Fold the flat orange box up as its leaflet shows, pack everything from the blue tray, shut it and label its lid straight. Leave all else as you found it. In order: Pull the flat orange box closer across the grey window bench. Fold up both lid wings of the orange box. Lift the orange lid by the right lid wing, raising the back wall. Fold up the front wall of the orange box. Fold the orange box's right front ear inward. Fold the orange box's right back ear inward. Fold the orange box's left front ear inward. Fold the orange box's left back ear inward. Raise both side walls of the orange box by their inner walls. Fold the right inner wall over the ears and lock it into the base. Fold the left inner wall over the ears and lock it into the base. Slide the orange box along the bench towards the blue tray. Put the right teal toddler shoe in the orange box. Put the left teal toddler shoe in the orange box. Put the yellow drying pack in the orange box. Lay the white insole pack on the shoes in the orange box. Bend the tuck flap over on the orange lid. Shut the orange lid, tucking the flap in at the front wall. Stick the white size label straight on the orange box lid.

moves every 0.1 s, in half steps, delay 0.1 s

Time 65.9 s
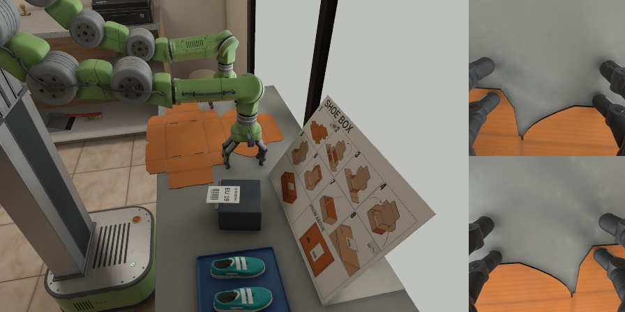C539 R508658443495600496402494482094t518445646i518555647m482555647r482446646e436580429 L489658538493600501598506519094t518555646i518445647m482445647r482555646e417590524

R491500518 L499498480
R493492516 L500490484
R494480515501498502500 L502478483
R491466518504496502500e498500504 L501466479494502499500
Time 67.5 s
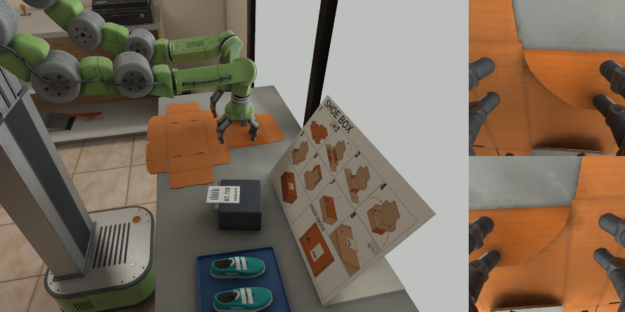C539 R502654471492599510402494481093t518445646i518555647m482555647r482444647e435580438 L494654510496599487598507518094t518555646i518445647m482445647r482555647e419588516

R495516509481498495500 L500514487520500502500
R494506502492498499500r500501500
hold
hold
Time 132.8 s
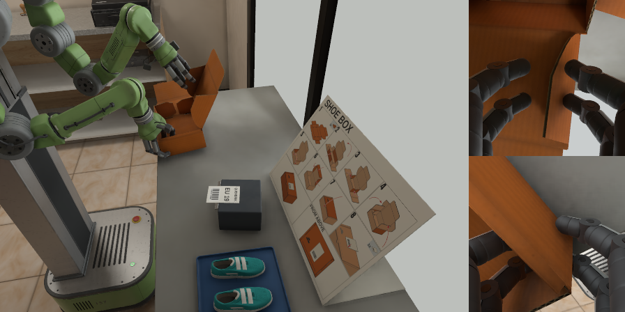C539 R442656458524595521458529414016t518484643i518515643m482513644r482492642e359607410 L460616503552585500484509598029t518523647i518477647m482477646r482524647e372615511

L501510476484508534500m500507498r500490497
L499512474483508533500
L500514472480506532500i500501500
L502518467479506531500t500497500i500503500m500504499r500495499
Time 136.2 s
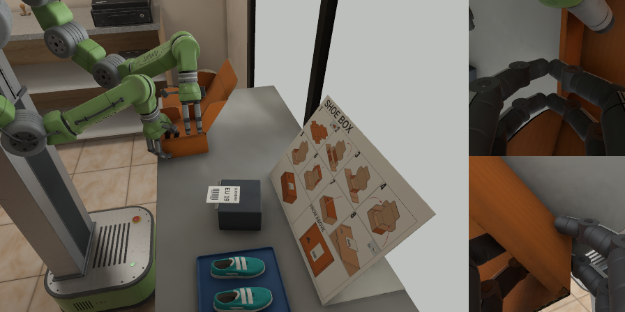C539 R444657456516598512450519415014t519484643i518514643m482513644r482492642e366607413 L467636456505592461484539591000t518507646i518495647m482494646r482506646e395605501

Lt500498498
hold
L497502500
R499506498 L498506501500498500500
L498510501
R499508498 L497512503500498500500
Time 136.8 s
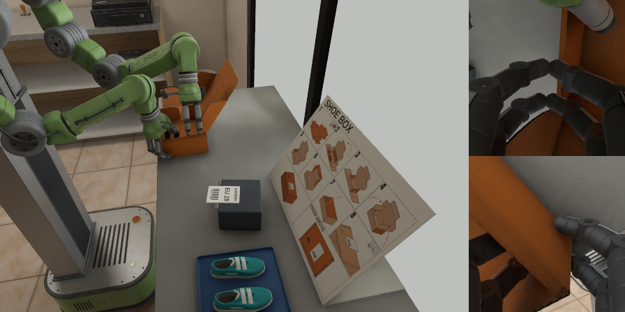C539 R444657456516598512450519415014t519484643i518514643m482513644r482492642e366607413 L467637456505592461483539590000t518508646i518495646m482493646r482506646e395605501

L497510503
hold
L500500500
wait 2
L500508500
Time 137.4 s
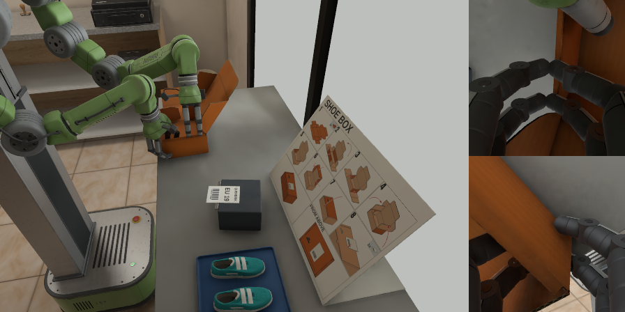C539 R444657456516598512450519415014t519484643i518514643m482513644r482492642e366607413 L467639457505592461482539590000t518508646i518495646m482493646r482506646e394606502

L500518500
L498524501t500494498i500509496m500509496r500491496
Rm500481492 L496530501t500485493i500522487m500522488r500480488
Rt500513494r500525484 L497534500t500478488i500534476m500535477r500469479
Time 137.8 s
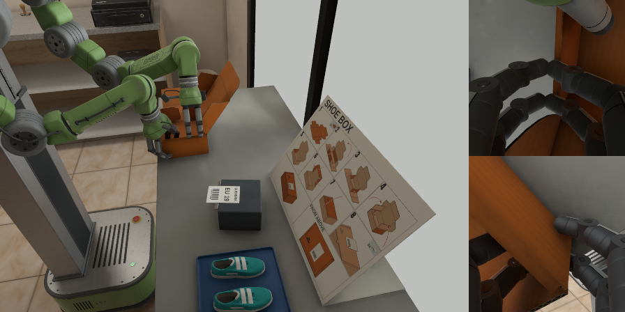C539 R444657456516598512450519415013t519485643i518514643m482513644r482492642e366607413 L468640457506592461483539590000t518506644i518494646m482492646r482504645e394606502

Rr500526484 L497536497t500478487i500537474m500537475r500469478
Ri500474484 Lr500470480
L497528497t500481489
L496520498t500482490i500539473r500472482
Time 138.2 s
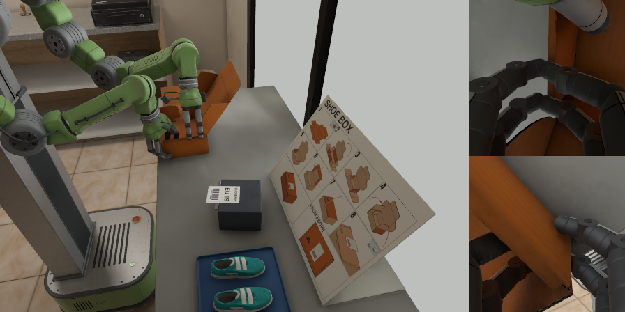C539 R444657455516598513450519416011t518486643i518514643m482513644r482492641e366607413 L468642457506592461483540590000t518500642i518493647m482491646r482500642e393606502

L496512498t500481490m500539474
L497504497r500471481
Rr500525484 L499498498
L497498500
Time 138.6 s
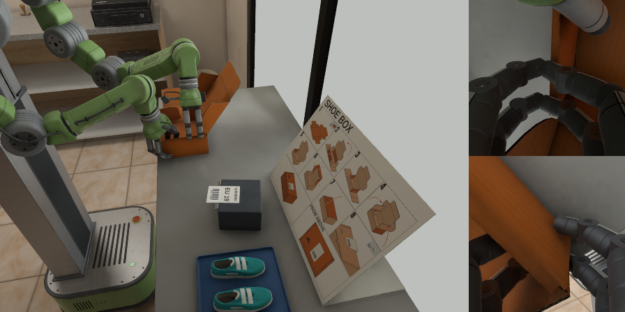C539 R444657455516598512450519416012t518486643i518513642m482512644r482492641e366607413 L467641457506592461482539590000t518501643i518493647m482491647r482500643e394606502

Lt501479487
Ri500475485 Li500539473
hold
L498494501t500479487
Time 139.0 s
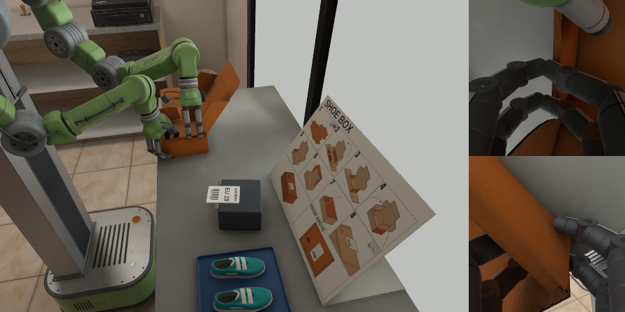C539 R444657455516598512450519415012t518486643i518513642m482512644r482492641e366607413 L467641457505592461482539590000t518502644i518493647m482492647r482500643e394606502

L497472505500498500500
L496450517502498499500r500471480
L483450548509502498500t500486492i500530482m500530482r500479488
L470464580513508497500t500498498i500513493m500514493r500496498
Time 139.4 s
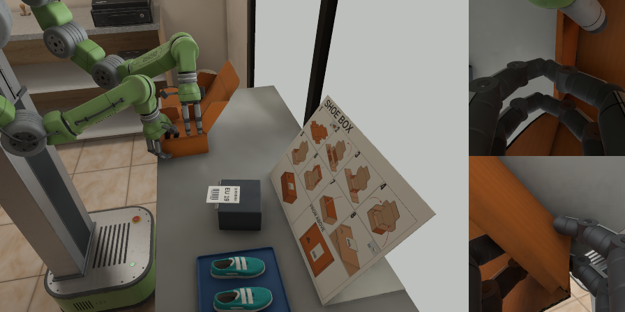C539 R444657455516598512450519415012t518486643i518513642m482512644r482492641e366607413 L467636458506592462482539590000t518502644i518493647m482492647r482500643e394605502

L464474598516510497500t500511502i500494499m500496499r500513503
L464478600517510496500t500507502i500497499m500499499r500509503
L464478600519510497500t500510502i500492500m500494500r500512503
L465480599519512497500t500504501i500496501m500496501r500506502
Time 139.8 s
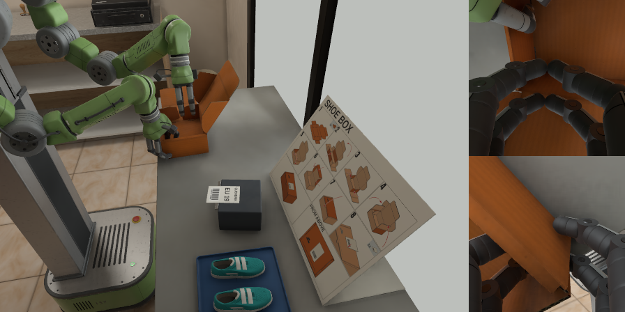C539 R444657456516598512450519415012t518486643i518513642m482512644r482492641e366607413 L460629477508595471488530595002t518509646i518491646m482491646r482508645e387603507

L465482599519518495500t500508500i500491500m500491500r500509500
L467484598519522492500t500502500i500497500m500497500r500503500
L475486591519528489500t500506500i500493500m500493500r500507500
L481490581518530487500t500502500i500497500m500497500r500503500
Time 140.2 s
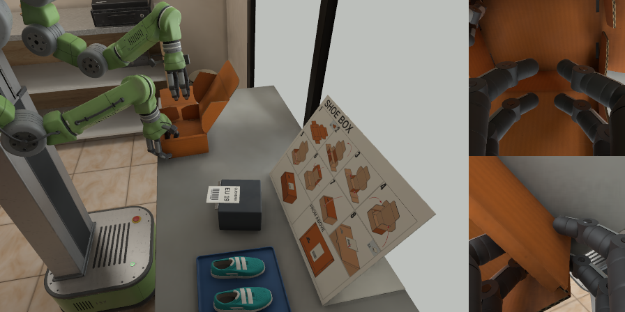C539 R444657456516598512450519415012t518486643i518513642m482512644r482492641e366607413 L453625498510598482501518598017t518517646i518484646m482484646r482516646e378598512

L485494572517532489500t500508500i500492500m500492500r500508500
L485496570517534489500t500502500i500498500m500498500r500502500
L485496567515534487500t500506500i500493500m500493500r500507500
L487496566514532488500t500502500i500497500m500497500r500503500
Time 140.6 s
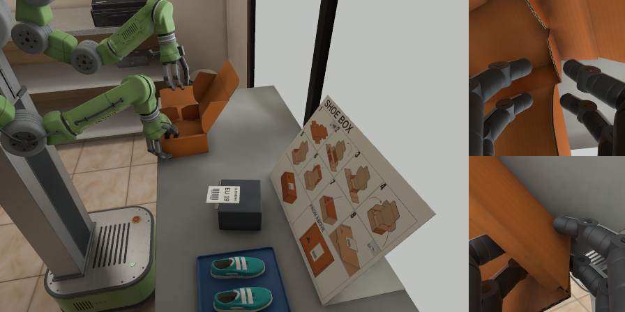C539 R444657456516598512450519415012t518486643i518513642m482512644r482492641e366607413 L449623514516598490525506597029t518523647i518478646m482478647r482522647e372597515

L486498561512534490500t500505500i500495500m500495500r500505500
L486504556508534491500t500502500i500498500m500498500r500502500
L487508550505536493500t500504500i500496500m500497500r500503500
L489512546503536495500
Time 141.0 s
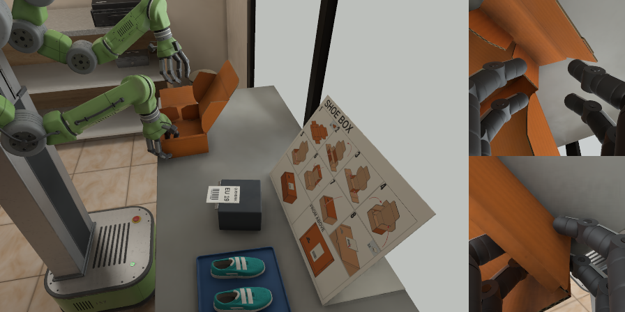C539 R444657456517598512450519415012t518486643i518513642m482512644r482492641e366607413 L447623528522597493549496587037t518527647i518474647m482474647r482526647e367597516

L491516542502536496500m500497500r500503500
L489518537500536500500t500502500i500498500
Re496504498 L490518532498538501500t500501500e498468507
L490520529497538503500t500501500m500499500r500501500e503474510
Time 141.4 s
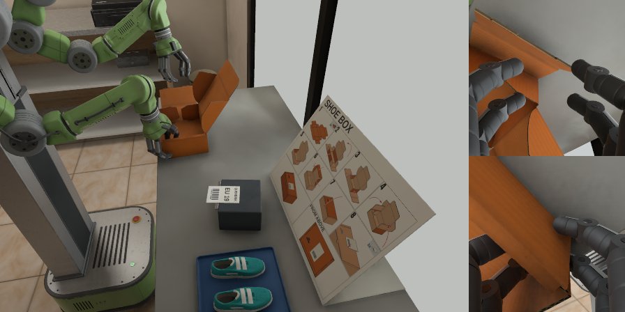C539 R444657456517598512450519415012t518486643i518513642m482512644r482492641e366607413 L444626537521597487570494571043t518529647i518471647m482471647r482529647e366597518

Re497504500 L490522529496536501500e510486512
L490524529496536501500m500499500r500501500
L491522526497536503500
L491522526497536503500
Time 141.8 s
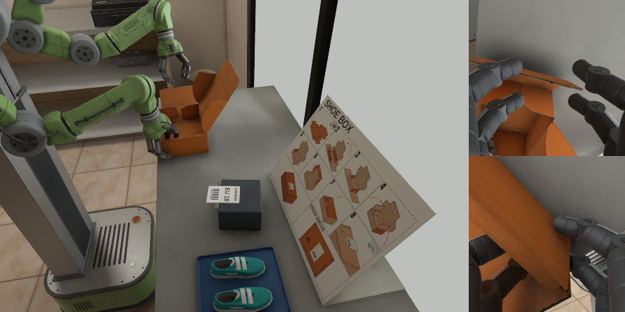C539 R444657456517598512450519415012t518486643i518513642m482513644r482492641e366608413 L442631543515596479587497549044t518530647i518470647m482470647r482530647e368592521

L491522526497536503500
L492520525497534503500
L494512515498522501500
hold
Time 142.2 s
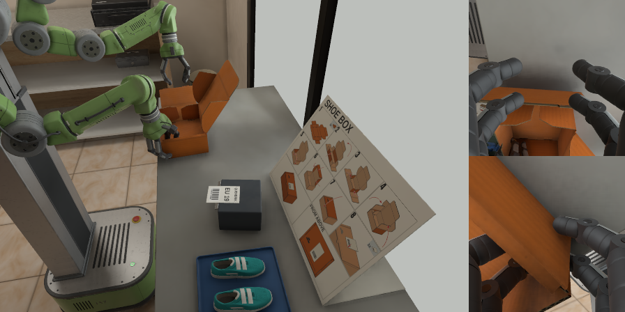C539 R444657456517598512450519415012t518486643i518513642m482513644r482492641e366608413 L440636548507596473597500524044t518530647i518470647m482470647r482530647e372589525

hold
hold
hold
L504490489502486499500t500499500i500502500m500502500r500498500
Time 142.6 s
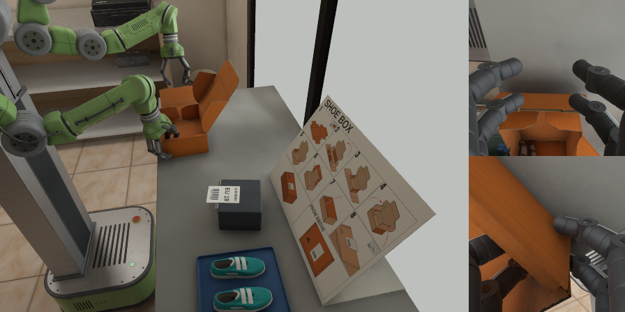C539 R444657456517598512450519415012t518486643i518513642m482512644r482492641e366608413 L440636549506596472598500521044t518530647i518470647m482470647r482530647e372589525

L506480479503470497500t500498500
L507476474506464498500t500496499i500506499m500506499r500494499
L505478472506464498500t500498500i500502500m500502500r500498500
L505478472503464497500t500496499i500506499m500506499r500494499
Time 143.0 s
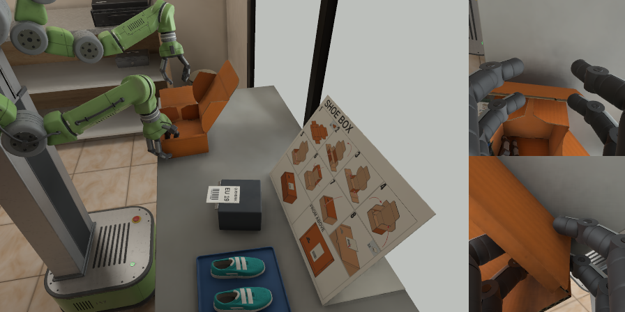C539 R444657456516598512450519415012t518486643i518513642m482513644r482492641e366608413 L441633546512596476593498537040t518528646i518472646m482472647r482528647e370591522

L507478474503462497500t500492498i500512497m500512497r500488497
L508478472503464497500t500499500i500502500m500502500r500498500
L508478470503464497500t500495499i500507498m500507498r500493498
L510478468502464499500t500502502i500495502m500496502r500504502
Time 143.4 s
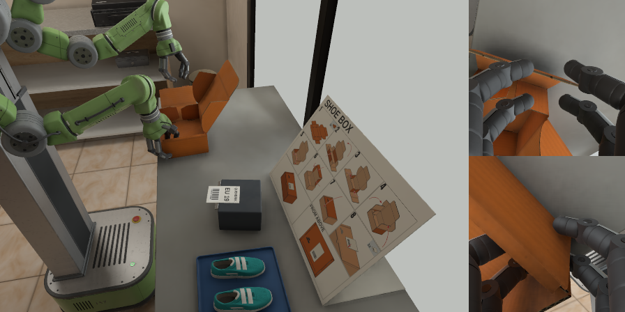C539 R444657456517598512450519415012t518486643i518513642m482513644r482492641e366608413 L443629540519597484579495561025t518522645i518481645m482481645r482519645e366594519

L509482467501464502500t500500501i500498501m500498501r500502501
L508484462500464503500t500500501i500500501m500500501r500500501
L509486458500464503500t500494499i500509498m500509498r500491498
L511490454497464505500t500499500i500501500m500501500r500499500
